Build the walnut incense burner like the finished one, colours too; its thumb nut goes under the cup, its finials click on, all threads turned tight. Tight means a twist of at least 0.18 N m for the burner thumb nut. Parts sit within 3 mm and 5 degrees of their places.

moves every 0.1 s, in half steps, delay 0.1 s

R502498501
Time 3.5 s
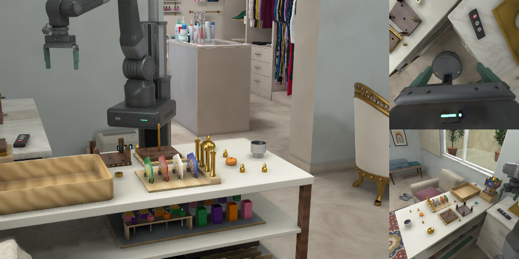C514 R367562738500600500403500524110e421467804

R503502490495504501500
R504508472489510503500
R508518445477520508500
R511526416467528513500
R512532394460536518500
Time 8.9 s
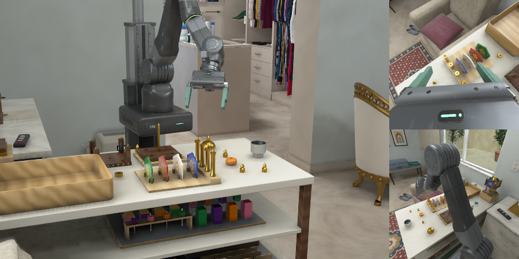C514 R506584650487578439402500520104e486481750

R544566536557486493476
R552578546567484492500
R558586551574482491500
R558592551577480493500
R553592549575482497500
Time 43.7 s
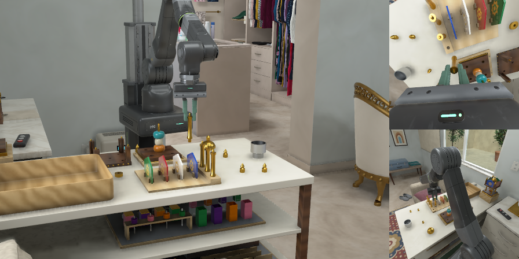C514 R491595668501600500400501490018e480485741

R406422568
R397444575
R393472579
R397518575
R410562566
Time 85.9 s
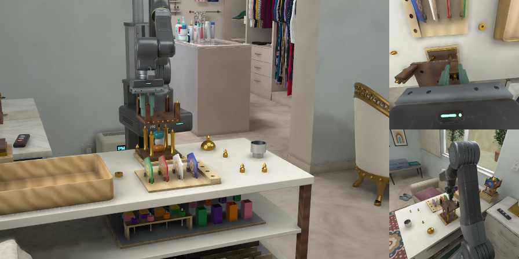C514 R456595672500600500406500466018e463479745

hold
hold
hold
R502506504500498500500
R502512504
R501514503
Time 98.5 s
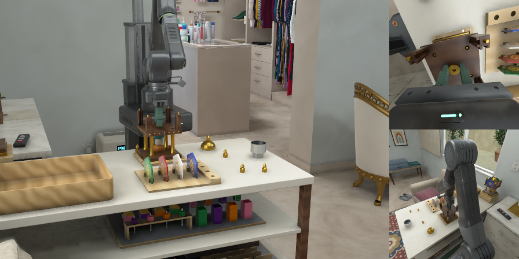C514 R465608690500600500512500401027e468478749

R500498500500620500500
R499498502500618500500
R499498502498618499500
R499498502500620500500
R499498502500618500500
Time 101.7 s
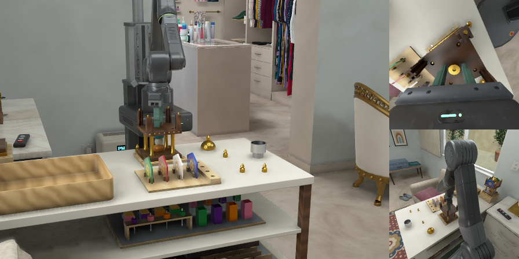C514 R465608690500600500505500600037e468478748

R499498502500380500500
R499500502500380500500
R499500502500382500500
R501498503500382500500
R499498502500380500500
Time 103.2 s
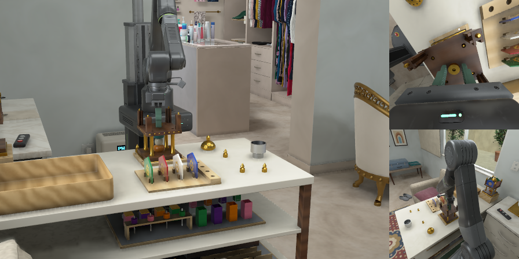C514 R465608690500600500518500402037e468478748

R499498502499382502500
R499498502499382502500
R501500503500380500500
R501498503500388500463
R501498503500432500500
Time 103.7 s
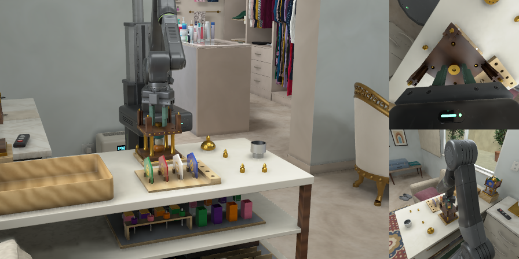C514 R465608690500600500596500473037e468478748

R499498502500476500500
hold
hold
hold
R502500501500508500500
R502500501500550500500
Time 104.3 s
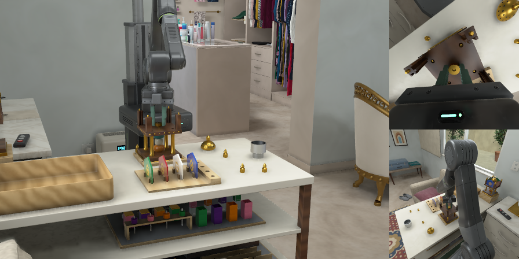C514 R465608690500600500600500493026e468478749

R500500500498594499500
R500500500498616499500
R500500500500620500500
R500500500500618500500
R500500500498618499500
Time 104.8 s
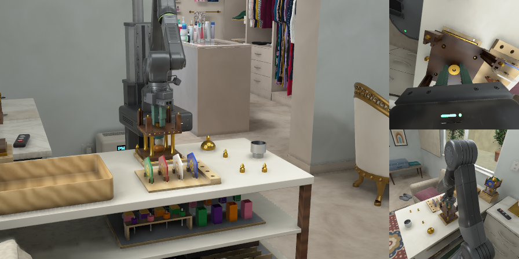C514 R465608690500600500563500423026e468478748

R499500502498620499500
R499500502500620500500
R499500502500618500500
R499500502500618500500
R499500502500620500500
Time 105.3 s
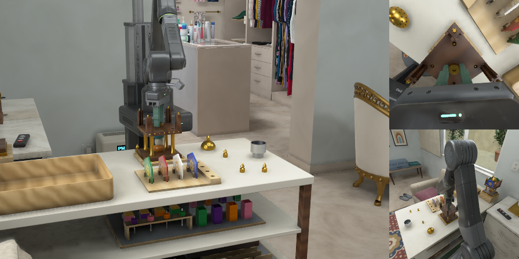C514 R465608690500600500458500409026e468478748

R499500502500620500500
R499500502500620500500
R499500502500620500500
R499500502500618500500
R499500502500618500500
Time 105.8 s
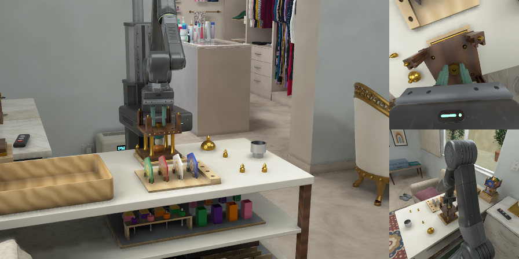C514 R465608690500600500400500499026e468478748

R499500502500620500500
R501500503500620500500
R501500503500618500500
R501500503500618500500
R501500503500620500500
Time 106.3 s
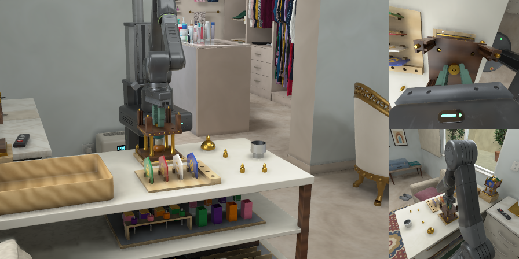C514 R464608690500600500455500590026e468478748

R501500503500620500500
R501500503500620500500
R501500503500610500500
R501500503500568500500
R501500503500524500500
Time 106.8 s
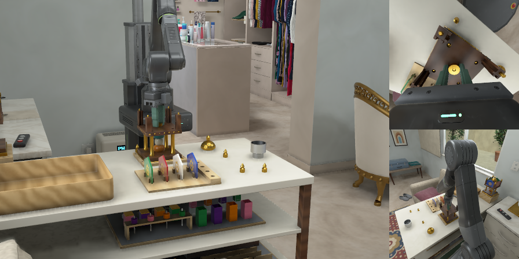C514 R464609690500600500560500580026e468478748

hold
hold
R501500503500500500510
hold
hold
hold
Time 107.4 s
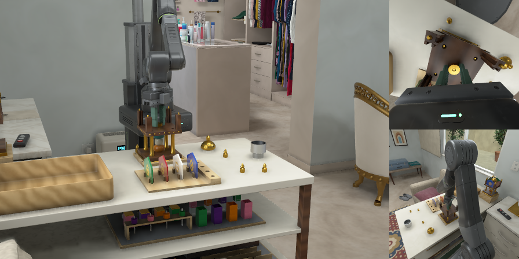C514 R464609690500600500568500573027e468478748

hold
hold
R500498500500492500500
R500498500500450500500
R499498502500406500500
R499498502500386500500
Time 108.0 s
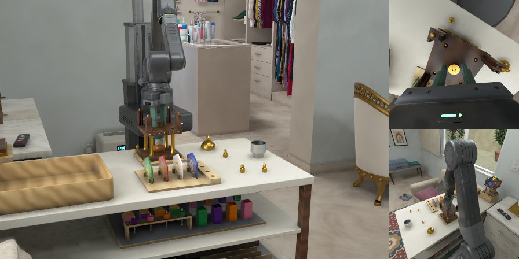C514 R465609690500600500555500583036e468478748

R499498502500382500500
R499500502500380500500
R501500503500380500500
R501498503500382500500
R499498502500382500500
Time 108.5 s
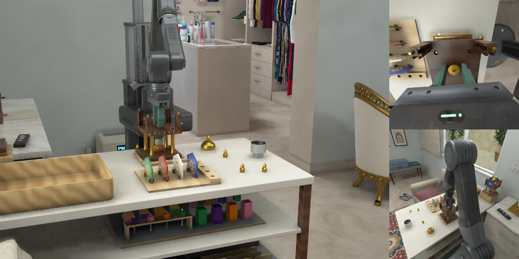C514 R465609690500600500451500587036e468478748

R499498502500382500500
R499500502500380500500
R502500501500380500500
R502498501500382500500
R499498502500382500500
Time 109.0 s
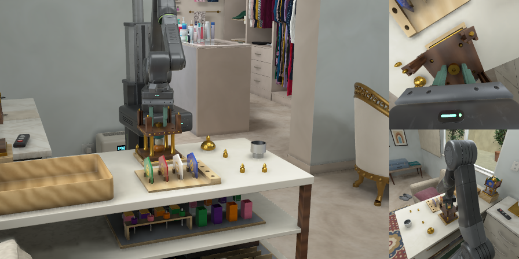C514 R464609690500600500400500493036e468478748

R499498502500380500500
R501500503500380500500
R501498503500382500500
R499498502500382500500
R499498502500380500500
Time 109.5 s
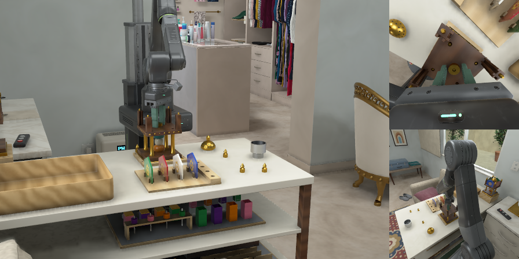C514 R465609690500600500463500407036e468478748

R501500503500380500500
R501500503498382499500
R501498503498382499500
R499498502500380500500
R499498502499380502500
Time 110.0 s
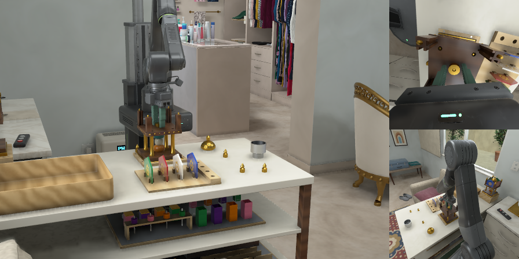C514 R465609690500600500568500426036e468478748

R499500502500390500464
R501498503500432500500
R502498501500476500500
hold
hold
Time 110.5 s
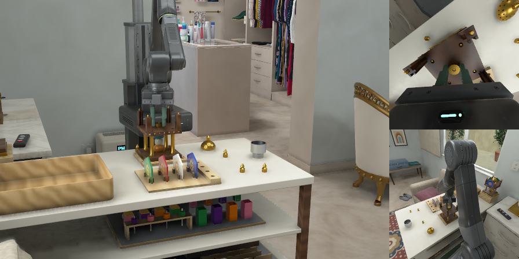C514 R465609690500600500600500493026e468478748

hold
R501498503498508499500
R501500503498550499500
R501500503500594500500
R501500503500614500500
R499500502500618500500
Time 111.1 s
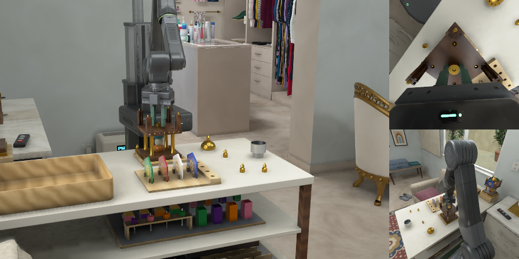C514 R465609690500600500591500458026e468478748

R500500500500620500500
R500500500500620500500
R500500500498620499500
R500500500498618499500
R500500500500618500500
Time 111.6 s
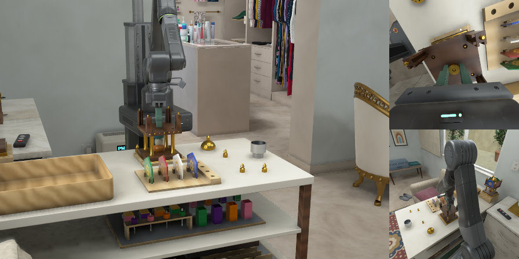C514 R465609690500600500501500400026e468478748

R500500500500620500500
R499500502498620499500
R499500502498620499500
R499500502500618500500
R499500502500618500500
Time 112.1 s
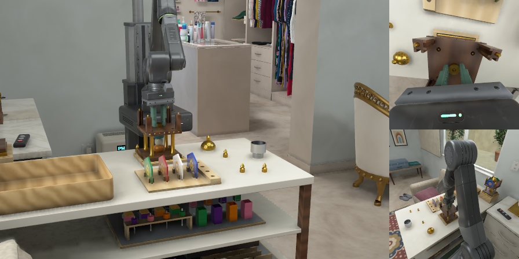C514 R465609690500600500410500456026e468478748

R499500502500620500500
R499500502500620500500
R499500502500618500500
R499500502500618500500
R499500502500620500500
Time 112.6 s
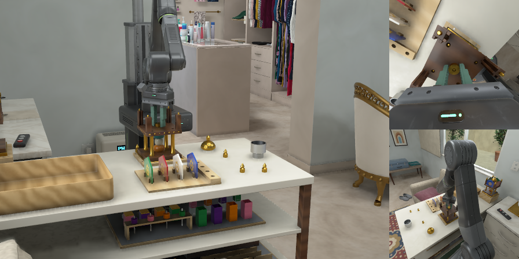C514 R465609690500600500421500561026e468478748

R499500502500620500500
R499500502500620500500
R499500502500620500500
R499500502500618500500
R501500503500610500500
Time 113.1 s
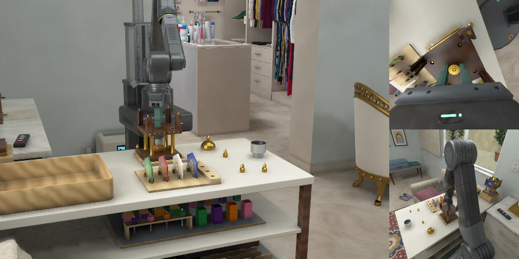C514 R465609690500600500522500598026e468478748

R501500503500570500500
hold
hold
hold
R499500502500500500510
hold
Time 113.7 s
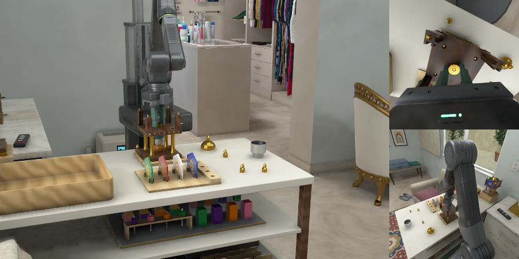C514 R465609690500600500568500573026e468478748

hold
hold
R501498503498474499500
R501498503498426499500
R499498502500392500500
